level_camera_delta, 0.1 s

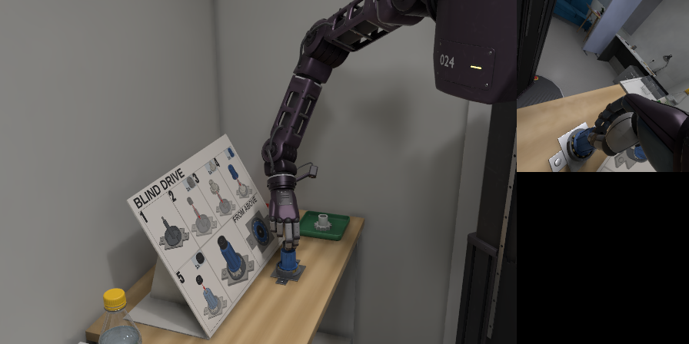R 56 598 1123, 0 100 -1, 7 -1 -100, 14, tips 19 26 104, 20 50 104, 5 54 104, -8 35 48, -18 35 43. Base. Camera 674, -1 36 93, 100 2 0

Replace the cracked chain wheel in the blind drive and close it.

R494499498500446500486t490515494i500498499m500495497r499501499l500500500 B500500500
